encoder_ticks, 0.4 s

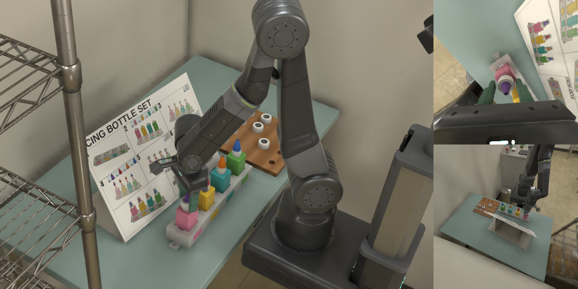R joints -34 25 121 0 34 155, 339 113 127, 0 0 -100, 86 -50 0, 44. Torso joints 487. Base. Camera -210 1024 1242, 35 -67 -65, -86 -51 6
1656,2333,3430,2047,2429,3809,44,487,0,0,2048

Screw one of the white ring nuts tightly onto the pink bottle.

1655,2333,3430,2045,2429,3282,44,487,0,0,2048
